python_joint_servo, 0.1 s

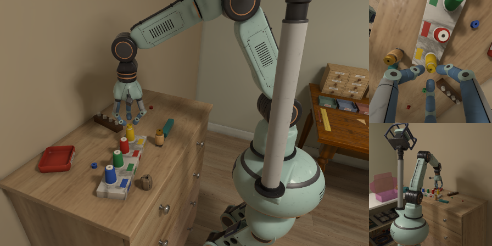R joints -37 20 95 -5 60 22, 399 296 114, 0 0 -100, 95 30 1, 26, tips 0 -21 146, 18 11 146, -19 11 146. Torso joints 287. Base. Camera -140 821 563, 44 -73 -52, -84 -55 6
arm.servo_j([-0.642, 0.343, 1.651, -0.085, 1.043, 0.377])
arm.gripper.move(0.026)
arm.move_thumb(0.000, -0.021, 0.146)
arm.move_index(0.018, 0.011, 0.146)
arm.move_middle(-0.019, 0.011, 0.146)
torso.move(0.287)
base.move(0.000, 0.000, 0.000)

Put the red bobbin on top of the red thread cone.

arm.servo_j([-0.564, 0.319, 1.662, -0.075, 1.050, 0.294])
arm.gripper.move(0.028)
arm.move_thumb(0.000, -0.022, 0.147)
arm.move_index(0.019, 0.011, 0.147)
